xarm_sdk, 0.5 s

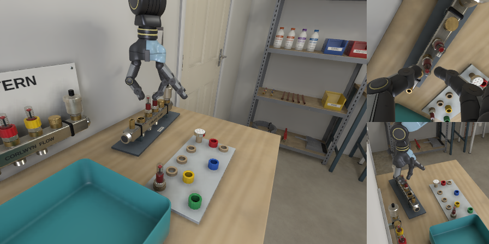R 848 -70 151, 0 -1 -100, -72 -69 0, 23, tips 0 -25 176, 30 122 160, 0 22 178, -30 120 161. Camera 383 385 378, 50 -74 -45, -80 -59 7
arm.set_servo_cartesian([848.1, -70.3, 151.4, 179.9, -0.5, -46.4])
arm.set_gripper_position(130)
arm.move_thumb(0.0, -24.6, 175.6)
arm.move_index(30.3, 121.6, 159.9)
arm.move_middle(0.0, 22.0, 177.9)
arm.move_ring(-30.3, 120.1, 161.1)

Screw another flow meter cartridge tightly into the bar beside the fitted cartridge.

arm.set_servo_cartesian([848.0, -70.2, 153.6, 179.5, -0.1, 8.8])
arm.set_gripper_position(128)
arm.move_thumb(0.0, -23.9, 175.5)
arm.move_index(30.3, 125.5, 156.9)
arm.move_middle(0.0, 21.6, 177.9)
arm.move_ring(-30.3, 124.2, 156.9)
